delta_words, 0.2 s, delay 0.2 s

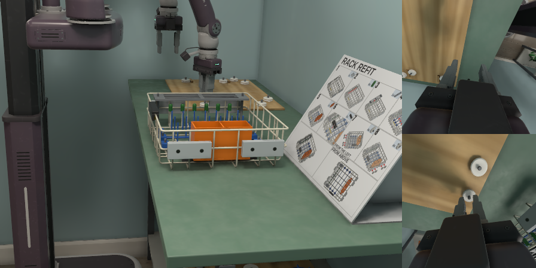R 35 403 1701, 0 100 0, 65 0 -76, 20. L -109 285 1863, 0 100 0, -97 0 -23, 52. Base. Camera 459, 1 31 95, 100 -4 0

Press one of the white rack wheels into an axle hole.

R right 1 down 23 away 2 L right 0 B500500500
